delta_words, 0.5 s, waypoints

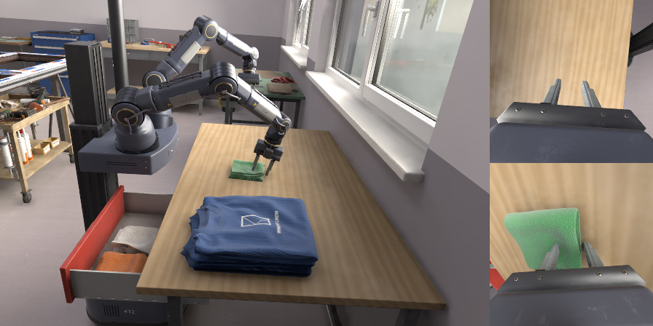R 105 600 1271, -26 96 3, 96 26 -12, 49. L 41 410 1745, 0 91 -42, -100 0 1, 40. Base. Camera 1421, 3 41 91, 100 -7 0

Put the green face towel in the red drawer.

R left 5 down 1 away 1 tipleft 2 close 24 L right 0 B500500500
